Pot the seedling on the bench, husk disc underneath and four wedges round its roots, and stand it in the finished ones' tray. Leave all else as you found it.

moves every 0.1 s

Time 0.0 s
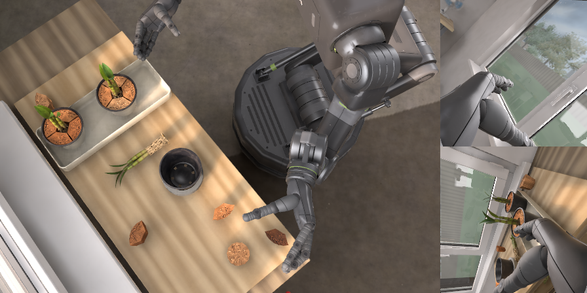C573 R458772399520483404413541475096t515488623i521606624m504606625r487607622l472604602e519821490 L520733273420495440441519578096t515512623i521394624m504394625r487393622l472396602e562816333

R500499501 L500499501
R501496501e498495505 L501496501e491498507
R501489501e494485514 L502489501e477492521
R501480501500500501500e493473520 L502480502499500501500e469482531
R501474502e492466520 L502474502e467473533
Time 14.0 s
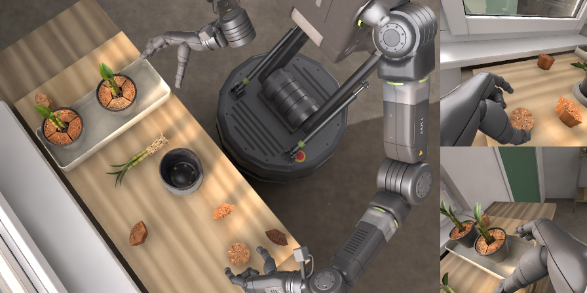C573 R461775382448562441425500567096t515488623i521606624m504606625r487607622l472604602e500794455 L512792267464574557586502551050t515497625i515409625m506457574r490460566l478461560e599764309

L497508504500503497500
hold
L500498501500500500500
hold
L499500501
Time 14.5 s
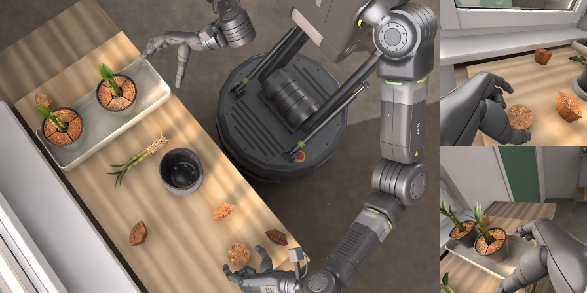C573 R461775382448562441425500567096t515488623i521606624m504606625r487607622l472604602e500794455 L511795268467574558587500549050t515497625i515409625m506457574r490460566l478461560e598764309

L498506503
L497513505
L497518506
L497517505
L498516504
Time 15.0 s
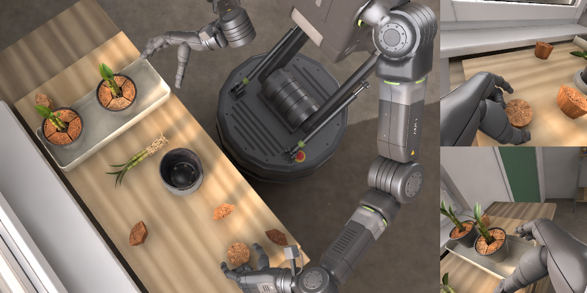C573 R461775382448562441425500567096t515488623i521606624m504606625r487607622l472604602e500794455 L510802269467574559587500549050t515497625i515409625m506457574r490460566l478461560e596767311

L499512503
L499507502
hold
hold
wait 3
L500497501
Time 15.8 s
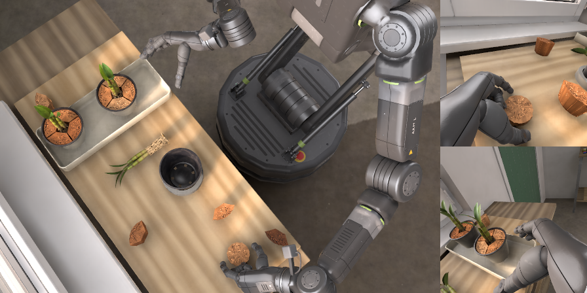C573 R461775382448562441425500567096t515488623i521606624m504606625r487607622l472604602e500794455 L509805270467574558587500549050t515497625i515409625m506457574r490460566l478461560e596768312

hold
hold
hold
Lt500496500i500507501
hold
hold
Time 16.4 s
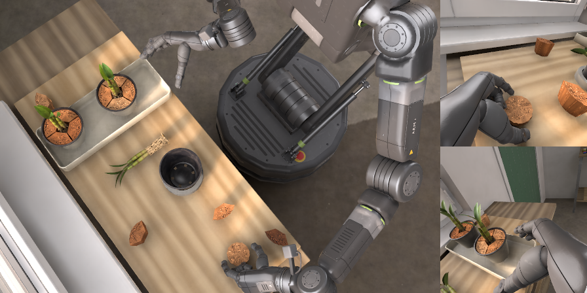C573 R461775382448562441425500567096t515488623i521606624m504606625r487607622l472604602e500794455 L510805270467574558587500549045t515495625i515414626m506457574r490460566l478461560e596768312

Lt500496500i500504500
hold
Lt500497500i500503500
Lt500497500i500504500
Lt500497500i500504500
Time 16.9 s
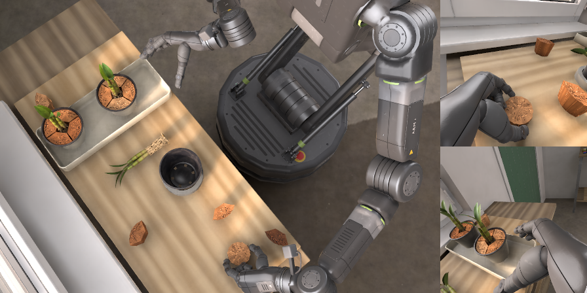C573 R461775382448562441425500567096t515488623i521606624m504606625r487607622l472604602e500794455 L510805270467574558587500549037t515490625i515419626m506457574r490460566l478461560e596768312

Lt500497500i500505500
Lt500499500i500502500
Lt500493500i500507499m500500498r500500498l501500498
Lt501487499i501512498m500500497r500500497
Lt501485499i501513498m500500497r500500497l501500497
Lt501483498i501514498m500500497r500500497
Li501515498m500500497r500500497l501500497
Lm500500497r500500497
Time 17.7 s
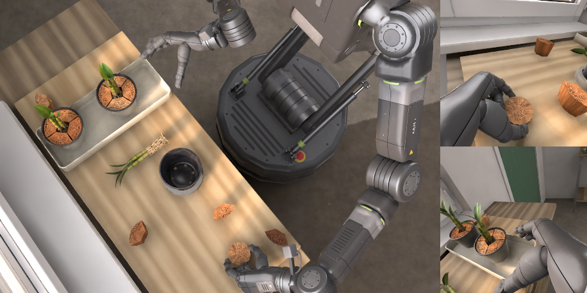C573 R461775382448562441425500567096t515488623i521606624m504606625r487607622l472604602e500794455 L510805270467574558587500549034t515488625i515422625m506456570r490460562l479461556e596768312

Lm500500497r500500497l500500498
L499496501m500500497r500500497l500500498
L498485504498500500500
L495471508496500498500t500485498m500500497r500499498l500499498
L489464517491500495500
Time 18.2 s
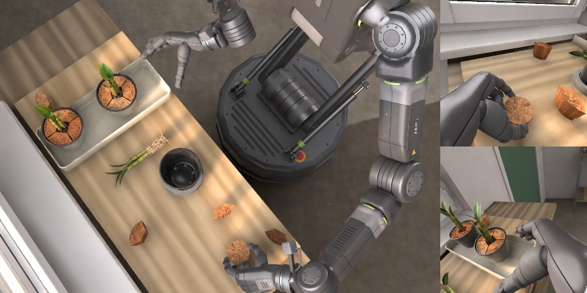C573 R461775382448562441425500567096t515488623i521606624m504606625r487607622l472604602e500794455 L509799271468576556587500549034t515488625i515422626m506456565r490460558l479460553e598767311

L483463526486501492500
L480465531484501491500m500499498r499499499l500499499
L478467533484501491500
L475471535484501490500
L472475537484501489500r500499499l500499499
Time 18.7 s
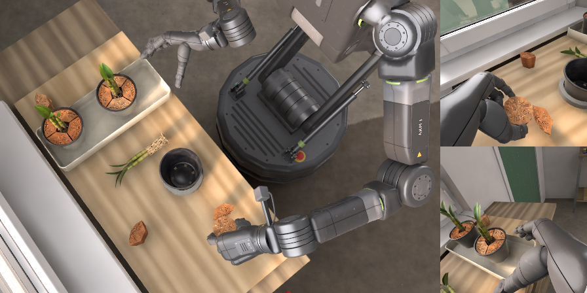C573 R461775382448562441425500567096t515488623i521606624m504606625r487607622l472604602e500794455 L499783285482593533588500548034t515488624i515422626m506455563r490459557l478459552e598762307

L469480541485501488500
L467485543486501488500
L467488545486501487500
L468489545486501487500
L470490545487501486500
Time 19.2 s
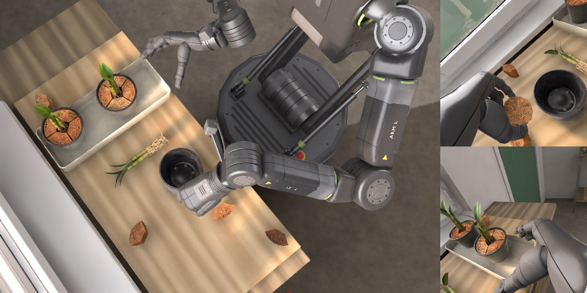C573 R461775382448562441425500567096t515488623i521606624m504606625r487607622l472604602e500794455 L484776306504600508588492547034t515488624i515422626m506455563r490458556l478458551e574759307

L472492542488501486500
L478494534490500489500
L484495525493500493500
L492497514496500496500
hold
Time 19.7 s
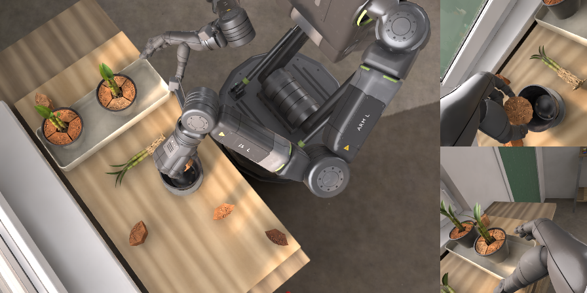C573 R461775382448562441425500567096t515488623i521606624m504606625r487607622l472604602e501794455 L474773321521597492586485549034t515488624i515422626m506455563r490458556l478458551e552754312

hold
hold
hold
hold
hold
L501500501
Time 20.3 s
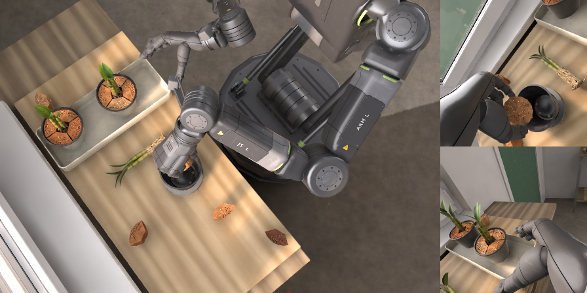C573 R461775382448562441425500567096t515488623i521606624m504606625r487607622l472604602e501794455 L474773321521597492586485549034t515488624i515422626m506455563r490458556l478458551e552754312

hold
hold
hold
L500509500
L500518500500500499500
L500521500
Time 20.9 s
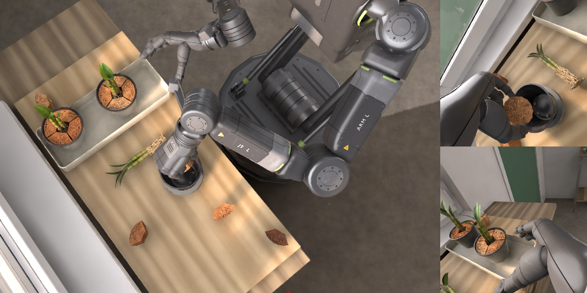C573 R461775382448562441425500567096t515488623i521606624m504606625r487607622l472604602e501794455 L474777321522597492586484549034t515488624i515422626m506455563r490458556l478458551e553756313

L500518501
L501517501
L500516501
L500515500
L500513501
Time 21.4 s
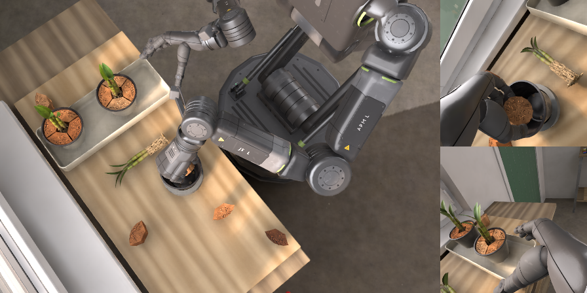C573 R461775382448562441425500567096t515488623i521606624m504606625r487607622l472604602e501794455 L474787321522597492586484549034t515488624i515422626m506455563r490458556l478458551e556760314

L501507501
L501502501
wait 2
Lt500492499i501508499
Lt500499500i500501500
Lt500501500i500499500
Lt500501500i500498500
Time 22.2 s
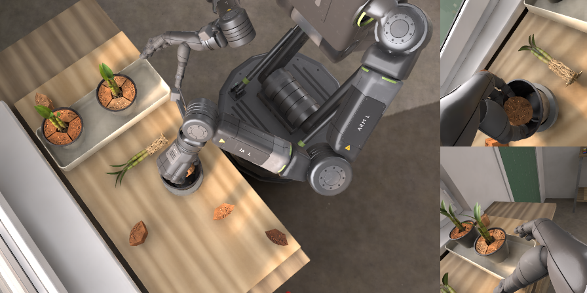C573 R461775382448562441425500567096t515488623i521606624m504606625r487607622l472604602e501794455 L474789321522597492586484549037t515489624i515420626m506455562r490458556l478458551e556761315

Lt500502500i500498500
hold
hold
Lt500499500i500499500m500501504r500501502l500501501
Lm500501506r500502506l501502505
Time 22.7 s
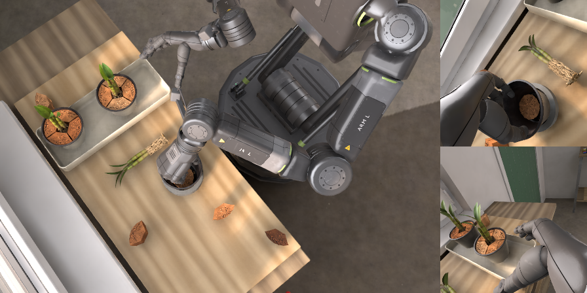C573 R461775382448562441425500567096t515488623i521606624m504606625r487607622l472604602e501794455 L474789321522597492586484549039t514491624i515418626m506456563r490458556l478458551e556761315

Lm500500507l500501504
Lt500499500m500500506l501502504
L500497500t500497500i500502500m500500506r500500505l501501505
L500484500
L499472500500501500500t501493500i501507500m500500501r500500501l500500501
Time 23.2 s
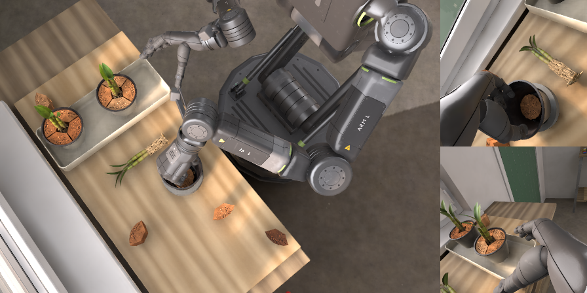C573 R461775382448562441425500567096t515488623i521606624m504606625r487607622l472604602e501794455 L474786321522597492586484549035t515488624i515419626m506456574r490460565l479461559e556760314

L497469498498505500500t501500500i500501500m500500501r500500501l500500501
L495475495495510499500t500494499i500506499m500500499r500499500l501500500
L493487491492514498500t500501500i500498500m500500501r500500501l500500501
L491499490491515498500
L490504489491516499500
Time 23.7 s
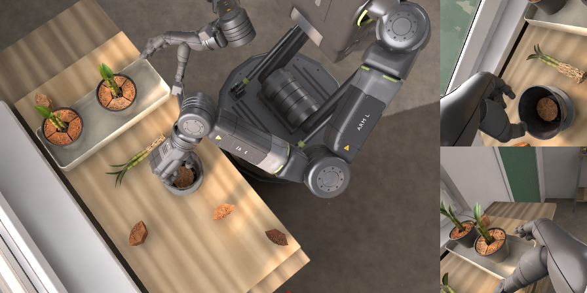C573 R461775382448562441425500567096t515488623i521606624m504606625r487607622l472604602e501794455 L471777317522595479593486534031t515485624i515422625m506456574r490460566l479461559e553754312

L490504489491516499500t500501500
L490504487490517498500
L489504486490517498500
L487505483490517499500e503492494
L485506480491516499500
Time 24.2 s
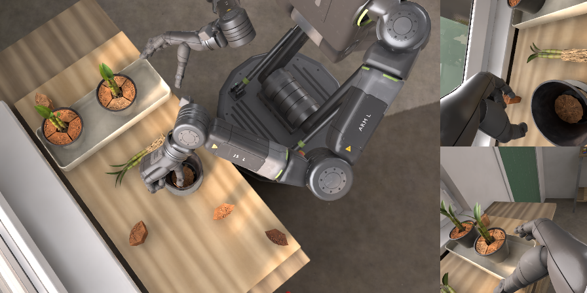C573 R461775382448562441425500567096t515488623i521606624m504606625r487607622l472604602e501794455 L465780309515589457599487507032t515486624i515421626m506456575r490460566l478461560e554751309

L481506474491516499500
L479507470491517498500
L479507470490517498500
L481508473490516499500
L483508475491517499500
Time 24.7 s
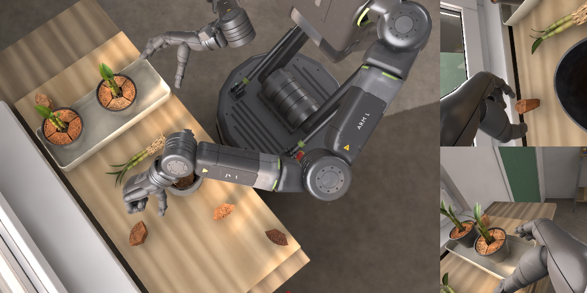C573 R461775382448562441425500567096t515488623i521606624m504606625r487607622l472604602e501794455 L454784294503580440596482480032t515486624i515421626m506456575r490460566l478461560e552747309

L486507478491516498500
L489506482492514499500
L491505487494511499500
L495502493496506500500
L499499499498502500500
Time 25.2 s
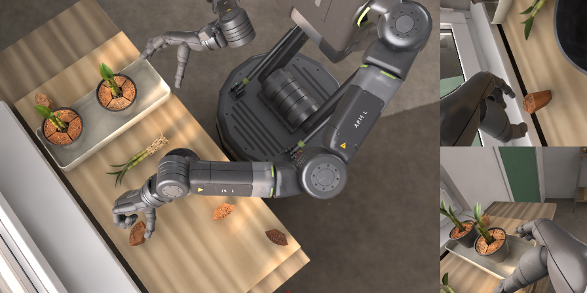C573 R461775382448562441425500567096t515488623i521606624m504606625r487607622l472604602e501794455 L447787284491572432590476462032t515486624i515421626m506456575r490460566l478461560e549745309

hold
hold
hold
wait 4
L501506501
L501513501500499500500
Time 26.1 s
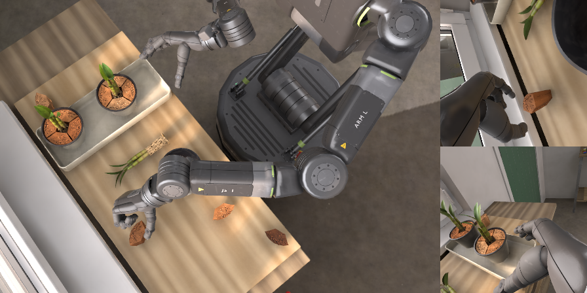C573 R461775382448562441425500567096t515488623i521606624m504606625r487607622l472604602e501794455 L448788284491572431589476462032t515486624i515421626m506456575r490460566l478461560e550746309

L501517502
L500517502500499500500
L500516502500499500500
L501513501500499500500
L501508501
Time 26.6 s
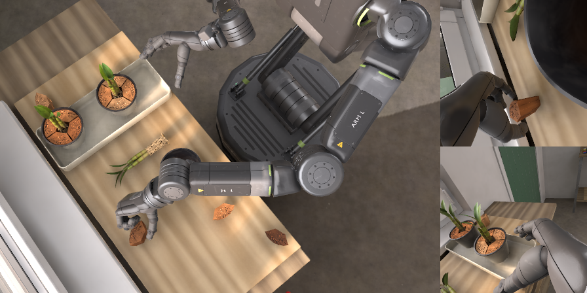C573 R461775382448562441425500567096t515488623i521606624m504606625r487607622l472604602e501794455 L448797285492572431590476464032t515486624i515421626m506456575r490460566l478461560e549750311

hold
hold
hold
Lt500495500i500505500
hold
Lt500495500i500505500
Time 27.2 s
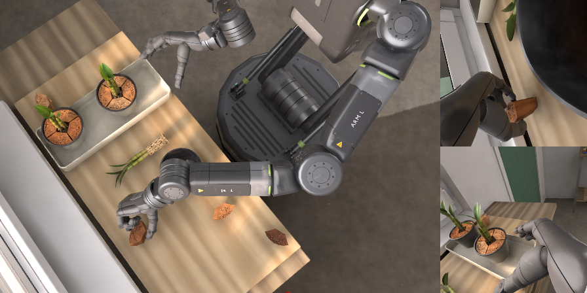C573 R461775382448562441425500567096t515488623i521606624m504606625r487607622l472604602e501794455 L448798285492572431590476464026t515482624i515425626m506456575r490460566l478461560e549750312

Lt500496500i500506500
Lt500496500i500506500
Lt500496500i500506500
Lt500496500i500506500
Lt500496500i500506500
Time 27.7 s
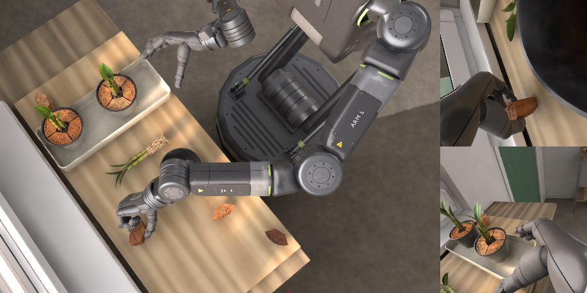C573 R461775382448562441425500567096t515488623i521606624m504606625r487607622l472604602e501794455 L448797285492572431590476464017t515477624i515433626m506456575r490460566l478461560e549750312

Lt499500500i500502500
Lt500496499i500505498m500500499r500500499l501500499
Lt500491498i501509497m500500497r500500497l501500497
Lt501489498i501510497
Lt501489498m500500497r500500497l501500497
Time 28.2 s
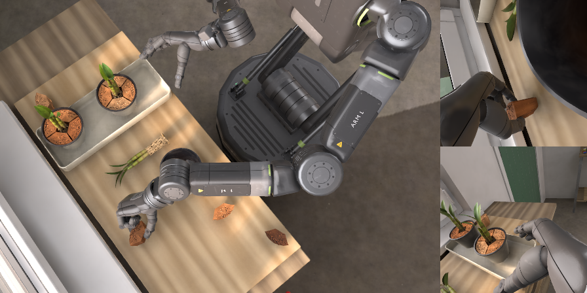C573 R461775382448562441425500567096t515488623i521606624m504606625r487607622l472604602e501794455 L448797285492572431590476464015t515476624i515435625m507456572r490460563l479461557e549750312

Lm500500497r500500497l501500497
Lm500500497r500500497
Lm500500497r500500497l500500498
Lm500500497r500499497l500500498
hold
Ri499500500m500493500r500499500 Lm500500497r500499498l500499498
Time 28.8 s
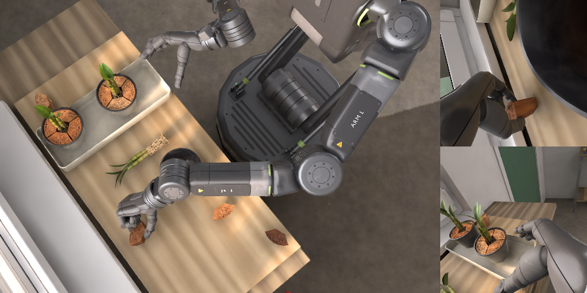C573 R461775382448562441425500567096t515488623i521606624m504606625r487607622l472604602e501794455 L448798285492572431590476464015t515476624i515435625m507456567r490459558l479461553e549750312

Ri497500500m500467494r500480501l501492504
Ri495500500m501445473r501448487l503463506 Lm500500497r499499498
Ri495500500m502450457r502438457l507439486
Rm502473461r502460447l506448460 Lm500499498r500499499l500499499
Rl504475456
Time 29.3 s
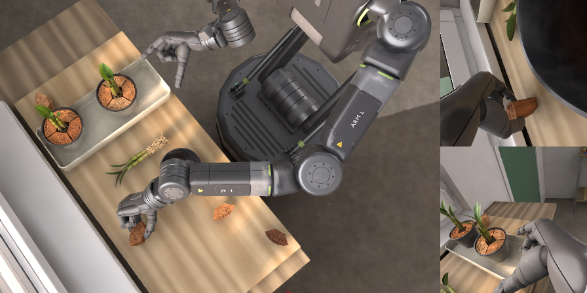C573 R461775382448562441425500567072t515488623i515605624m506544581r489540575l479539578e501794455 L448798285492572431590476464016t515476624i515435625m507455563r490458556l478459551e549750312

Rm500498493r501499488l500497475
Rm500500495r500500498l501500492 Lr499499499l500499500
Rr500500498l501500498
Rr500500498l500500496
Rr500500498
Rr500500498l500500498
hold
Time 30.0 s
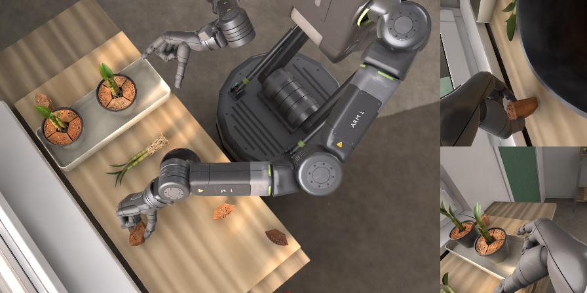C573 R461775382448562441425500567072t515488623i515605624m506544575r490540566l479539560e501794455 L448798285492572431590476464016t515476624i515435625m507455563r489457556l478458551e549750312

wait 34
R500499499i500498501 L501496501
R497500487500498500500t500506502i500488502 L503485502500502500500
R493501473501496501500t500511501i500483501 L506474503499505500500
R489502460502494500500t500511501 L512474505499511500500
R485503452503493499500t500511500i500490500e488491467 L517481508499516500500e525491482
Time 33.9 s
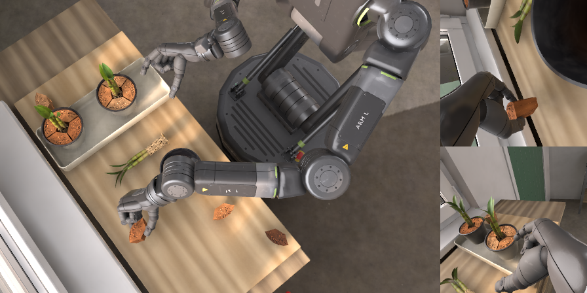C573 R458776372450563440422499563053t515498625i515589625m506544575r490540566l479539560e499793448 L450790286487572432587475457016t515476624i515435625m507455563r489457556l478458551e553748308

R481504449505494497500t500511500i500489500e485487463 L521486509498518499500
R477504450506494495500t500512500i500489500e484483461 L521488510498519499500
R474506453507495492500t500511500i500495500e474476462 L520490511499519499500
R472508455509497489500t499500500e463468462 L520490511499519499500
R475511461511499487500t500509499i501488498m500500498r500500499l500500499e464463463 L520490510498519499500
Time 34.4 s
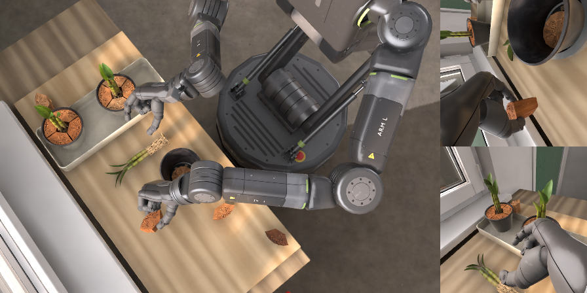C573 R447780346463574444417501556034t515512625i515578625m506544574r490540566l479539560e487782428 L460784291465570438568473432016t515476624i515435625m507455563r489457556l478458551e567744300

R482514467511500485500t500500499i500498500m500500499r500501500e474463465 L520489510498519499500
R490517475511502485500t501504500m500500501r500500501e484467468 L520489510498519500500
R496519481511503485500t500502500m500500501r500500501e491470470 L521489511499519500500
R501517487509503487500e495476476 L522491511499519499500
R503512491507503490500e496479482 L523490511498519499500
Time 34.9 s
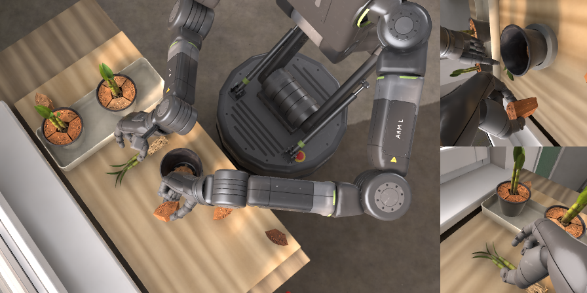C573 R442790333483591461420510560028t515517624i515576625m506544574r490540567l478539559e479766412 L470779296446568451541470414016t515476624i515435625m507455563r489457556l478458551e579740297

R502507497504502494500 L524490512498519499500
L526490512498519499500
L530491514498519499500
L534492516499519499500
L538494521499518499500
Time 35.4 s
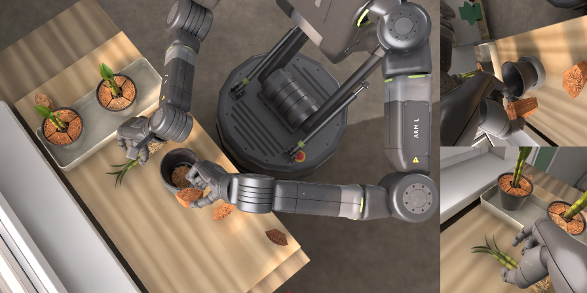C573 R443793332487593465422512561027t515518624i515576625m506544574r490540567l478539559e479763410 L484775304433568469509467406016t515476624i515435625m507455563r489457556l478458551e592737295

L540496525499518499500
L535498530498519499500
L528499532498519499500
L522500535499519499500e509497501
L518501535499518499500e505497500
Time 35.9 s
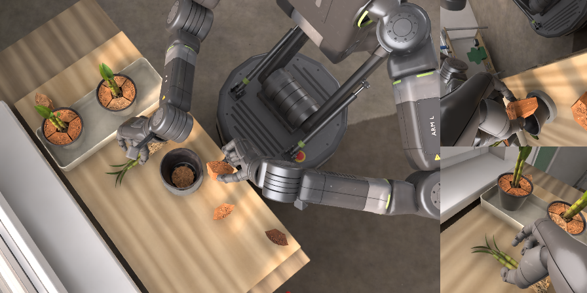C573 R443793332487593465422512561027t515518624i515576625m506544574r490540567l478539559e479763410 L501774319427568491477464409016t515476624i515435625m507455563r489457556l478458551e603735296

L516501536499519499500
L515501536499519499500
L513501537499519499500
L511502537499519500500
L509502532499516500500
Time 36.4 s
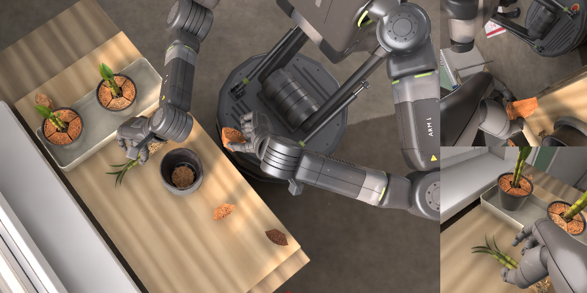C573 R443793332487593465422512561027t515518624i515576625m506544574r490540567l478539559e479763410 L508775339428568515448462423016t515476624i515435625m507455563r489457556l478458551e601737296

L507501524499512500500
L504500514500507499500
Lt500489497
hold
hold
